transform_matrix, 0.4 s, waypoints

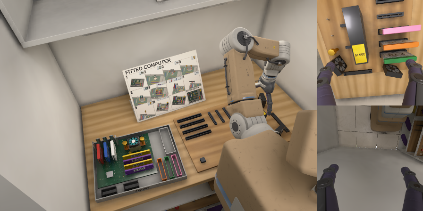R 405 -243 380, 0 0 -100, 0 100 0, 126, tips 0 -74 146, 0 74 147. L 292 521 150, -2 1 -100, 7 100 1, 126, tips 0 81 143, 0 -81 143. Base. Camera -347 -100 1006, 15 67 -73, 95 -30 -9
right matrix: -1.000 0.000 -0.001 0.405 0.000 1.000 -0.002 -0.243 0.001 -0.002 -1.000 0.380; gripper: 0.126; thumb: 0.000 -0.074 0.146; index: 0.000 0.074 0.147
left matrix: -0.997 0.071 -0.019 0.292 0.071 0.997 0.014 0.521 0.020 0.012 -1.000 0.150; gripper: 0.126; thumb: 0.000 0.081 0.143; index: 0.000 -0.081 0.143
base: 0.000 0.000 0.000

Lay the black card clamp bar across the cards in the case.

right matrix: -1.000 0.000 -0.001 0.405 0.000 1.000 -0.001 -0.243 0.001 -0.001 -1.000 0.380
left matrix: -1.000 0.028 0.000 0.384 0.028 1.000 0.000 0.463 0.000 0.000 -1.000 0.087; thumb: 0.000 0.081 0.142
